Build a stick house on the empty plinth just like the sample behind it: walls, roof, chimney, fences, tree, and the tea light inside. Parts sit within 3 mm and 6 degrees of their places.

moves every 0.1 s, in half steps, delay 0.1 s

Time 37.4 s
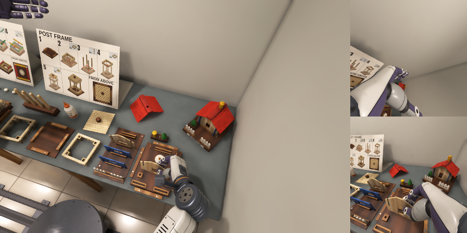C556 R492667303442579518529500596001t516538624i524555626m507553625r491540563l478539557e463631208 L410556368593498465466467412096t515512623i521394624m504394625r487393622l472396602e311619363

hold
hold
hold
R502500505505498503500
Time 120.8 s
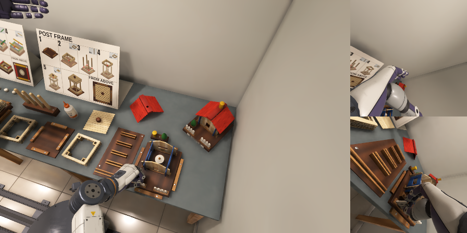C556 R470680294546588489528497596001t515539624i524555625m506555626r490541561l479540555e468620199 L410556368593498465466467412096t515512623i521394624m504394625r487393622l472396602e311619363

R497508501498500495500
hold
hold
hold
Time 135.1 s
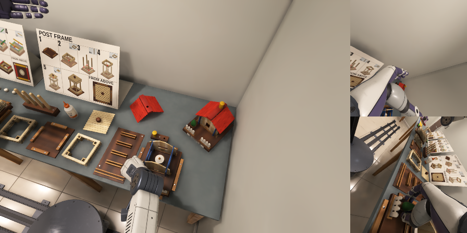C556 R471680302520595523415505553032t515524624i524570626m506570625r490540564l478541557e479603205 L410556368593498465466467412096t515512623i521394624m504394625r487393622l472396602e311619363

R499456502503502499500t500497500i500503500m500503500r500500502
R498432508504508502500l501499501
R500422520505514504500m500502500
R501438536506524507500
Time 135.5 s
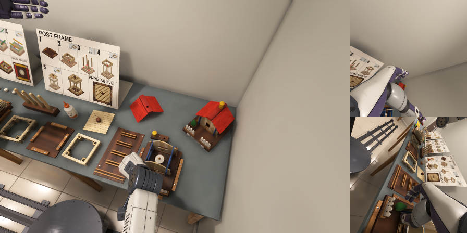C556 R471668303520595524418503557037t515521624i524573626m506573625r490540566l479540559e480598203 L410556368593498465466467412096t515512623i521394624m504394625r487393622l472396602e311619363

R501466551504534511500l500499501
R500488557503540512500
R501496560503540512500
R500500557501538512500
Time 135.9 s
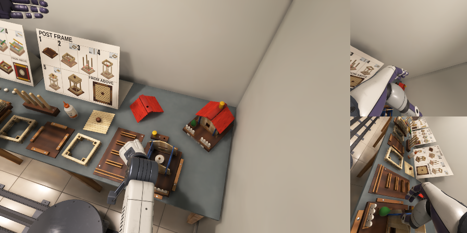C556 R471664313519596521434496575037t515521624i524573626m506573625r490540566l478539560e480602207 L410556368593498465466467412096t515512623i521394624m504394625r487393622l472396602e311619363

R500500557501540512500
R500500557501540512500
R500502557503540512500
R500500557503540512500
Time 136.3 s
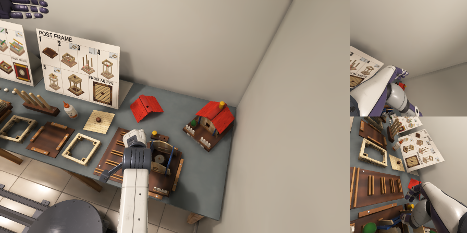C556 R471664324516597517456491589037t515521624i524573626m506573625r490540566l478539560e479609214 L410556368593498465466467412096t515512623i521394624m504394625r487393622l472396602e311619363

R500502557501540512500
R500500557502540510500
R500500557502540510500
R502500558501540512500
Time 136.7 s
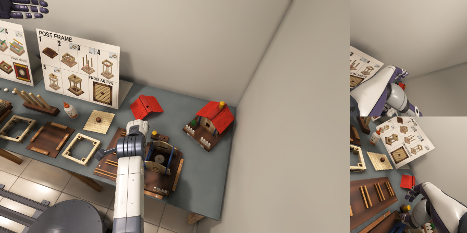C556 R471664334513598515479488597037t515521624i524573626m506573625r490540566l478539560e477615221 L410556368593499465466467412096t515512623i521394624m504394625r487393622l472396602e311619363

R502500558501540512500
R501500555501538512500
R501500555502538510500
R501500555502540510500
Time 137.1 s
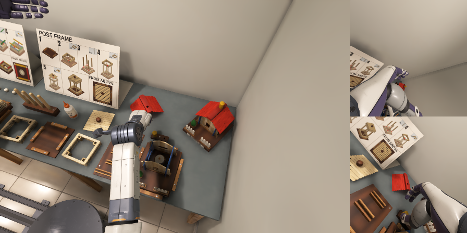C556 R471664346508599513509487599037t515521624i524573626m506573625r490540566l478539560e472625234 L410556368594499465466467412096t515512623i521394624m504394625r487393622l472396602e311619363

R500500557501540512500e472530564
R500500557501540512500e472526564
R500502557501540512500
R500500557502540510500
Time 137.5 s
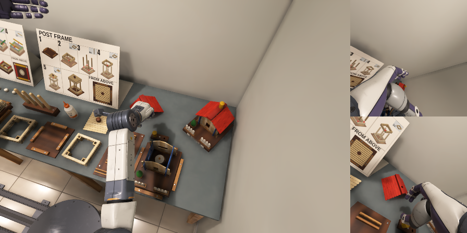C556 R471664356504599512532488594037t515521624i524573626m506573625r490540566l478539560e468630243 L410556368593498465466467412096t515512623i521394624m504394625r487393622l472396602e311619363

R500500557501540512500
R503500556501540512500
R501502555501538512500
R501500555502538510500
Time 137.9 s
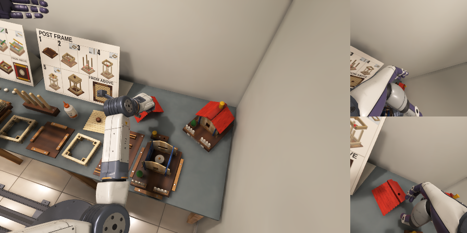C556 R471665368498599512560491580037t515521624i524573626m506573625r490540566l478539560e459633260 L410556368594498465466467412096t515512623i521394624m504394625r487393622l472396602e311619363

R500500557502538510500
R500500557502540510500
R501504555501540512500
R500514553501538512500
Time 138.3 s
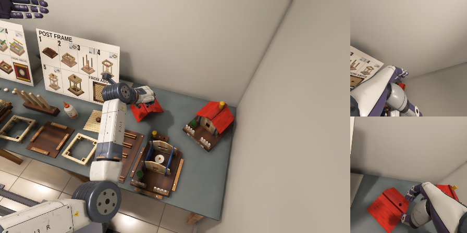C556 R471665379494599515579496562037t515521624i524573626m506573625r490540566l478539560e451632274 L410556368594498465466467412096t515512623i521394624m504394625r487393622l472396602e311619363

R501526549502534510500
R500534533502524505500
R501536518501512503500
R500524504500504500500
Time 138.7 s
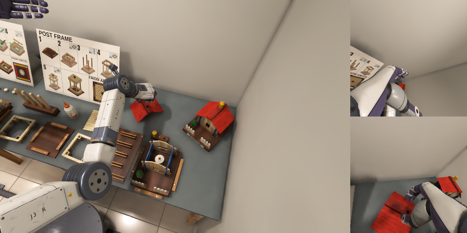C556 R471671386491598516588500547037t515521624i524573626m506573625r490540566l478539560e445630283 L410556369594498465466467412096t515512623i521394624m504394625r487393622l472396602e311619363

R500514500
hold
hold
hold
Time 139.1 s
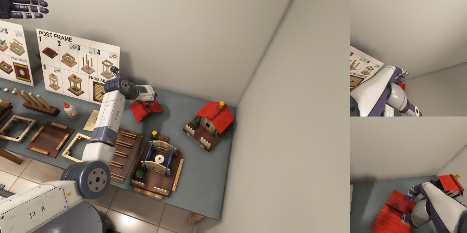C556 R471672386492598516588500547037t515521624i524573626m506573625r490540566l478539560e444630283 L410556368593498465466467412096t515512623i521394624m504394625r487393622l472396602e311619363

R499514502
R499526502t500505500i500494500m500495500
R499534502
R499530502t500505500i500494500m500495500
R500518500t500505500i500494500m500495500
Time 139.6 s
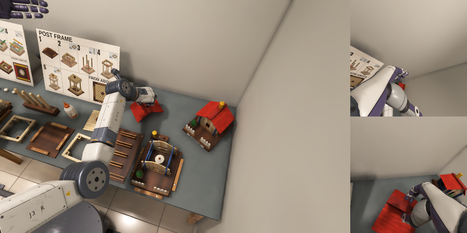C556 R470676386492598516588500547030t515524624i524569626m506569625r490540566l478539560e443630283 L410556368593498465466467412096t515512623i521394624m504394625r487393622l472396602e311619363

R498508499t500504500i500494500m500495500
Rt500504500i500494500m500499500
Rt500501500i500498500m500499500
Rt500505499i499497499m500497499l501500499
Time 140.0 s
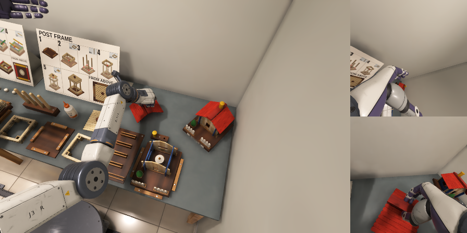C556 R470678386492598517588499547023t515527625i524563626m507567626r490540566l478539560e442631283 L410556368593498465466467412096t515512623i521394624m504394625r487393622l472396602e311619363

Rt500509497i499495498m500495498r500500497l501500497
hold
Rr500500497
Rt501509498r500500497l501500497
R500492500
R500470500r500500497
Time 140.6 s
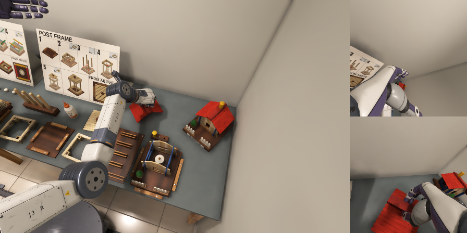C556 R470678386492598517588499547022t515527624i524562625m507566625r490540562l479539556e442631283 L410556368593498465466467412096t515512623i521394624m504394625r487393622l472396602e311619363

R503444499r500500497l500500498e518488499
R501426498e522484499
R504426491500492500500
R507434481499480502500m499498500r500501498l500501498
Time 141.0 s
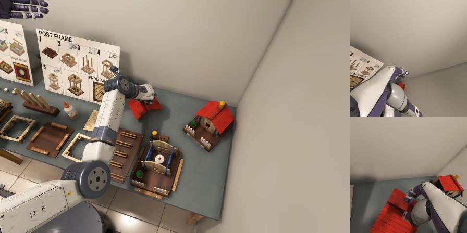C556 R470670386492598517588499547021t515528624i524563626m507564624r490540559l479539553e445629283 L410556368593498465466467412096t515512623i521394624m504394625r487393622l472396602e311619363

R511450467500468500500
R511466461500462500500
R513480458500458500500r499501499l500501499
R515482458499458502500
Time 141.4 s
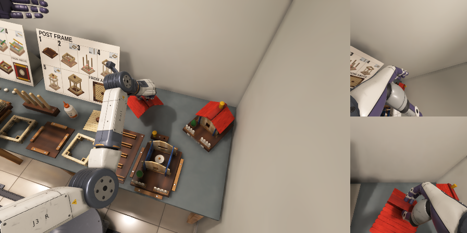C556 R472659380489598514576499564020t515528624i524563626m506564625r491540557l479540552e454629274 L410556368593498464466467412096t515512623i521394624m504394625r487393622l472396602e311619363

R512486459500458500500
R512488459500458500500r500502499l500501500
R512488459500458500500
R513486458499458502500
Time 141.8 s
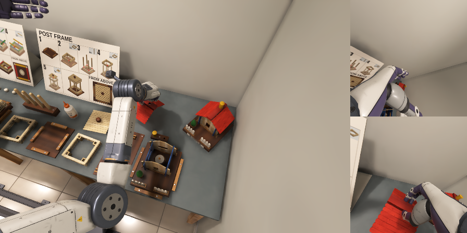C556 R474657373486598511558499581020t515528624i524563626m506564625r490541556l478541551e459629267 L410556368593498464466467412096t515512623i521394624m504394625r487393622l472396602e311619363

R513486458499458502500
R512488459500458500500
R512488459500458500500
R512488459500458500500
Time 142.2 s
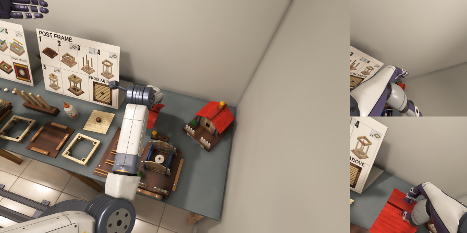C556 R477654364483598506530499595020t515528624i524563626m506564625r490543556l478542551e466626258 L410556368593498464466467412096t515512623i521394624m504394625r487393622l472396602e311619363

R512486459499460502500
R512486459499458502500
R512488459500458500500
R513488458500458500500
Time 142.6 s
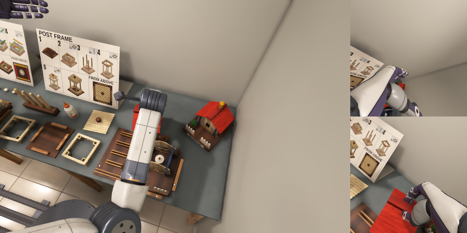C556 R478652357482598501506500600020t515528624i524563626m506564625r490543556l478542551e469624255 L410556368593498465466467412096t515512623i521394624m504394625r487393622l472396602e311619363

R510488459500458500500
R512486459499458502500
R512486459500458500500
R512486459500458500500
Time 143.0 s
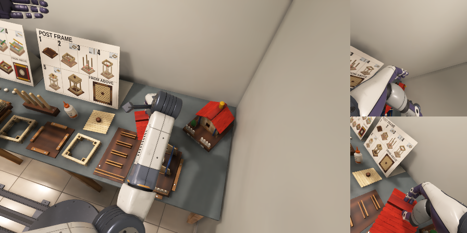C556 R481649348483598497478499598020t515528624i524563626m506564625r490543556l478542551e472621252 L410556368593498465466467412096t515512623i521394624m504394625r487393622l472396602e311619363

R510488459500458500500
R510488459499458502500
R510486459500458500500
R510486459498458499500i499494498
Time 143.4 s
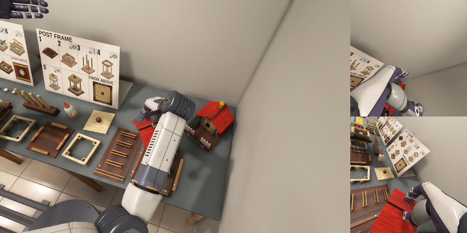C556 R483647340484598492452499588020t515528624i524563626m506564625r490543556l478542551e475618252 L410556368593498465466467412096t515512623i521394624m504394625r487393622l472396602e311619363

R512486459498458499500
R512488459497458501500
R510488459500458500500
R510488459500458500500
